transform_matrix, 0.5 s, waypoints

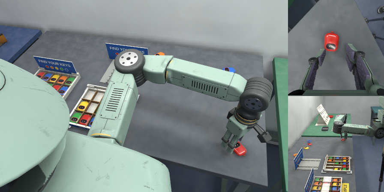R 545 -328 45, 0 1 -100, -78 62 1, 52. Base. Camera 117 -201 736, 60 26 -75, 30 -95 -9
matrix: -0.621 -0.784 -0.003 0.545 -0.784 0.621 0.006 -0.328 -0.003 0.006 -1.000 0.045; gripper: 0.052
base: 0.000 0.000 0.000

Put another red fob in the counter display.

matrix: -0.710 -0.704 0.000 0.544 -0.704 0.710 0.001 -0.350 0.000 0.000 -1.000 0.036
